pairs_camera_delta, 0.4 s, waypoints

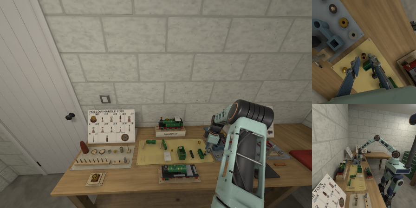R 399 354 805, 0 88 48, -34 45 -82, 32. Base. Camera 759, 0 -88 -48

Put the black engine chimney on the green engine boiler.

position x=-3 y=+20 z=+16 rotation rx=+0.4 ry=+0.2 rz=-0.4 | base forward=+0 left=+0 turn_left=+0.0
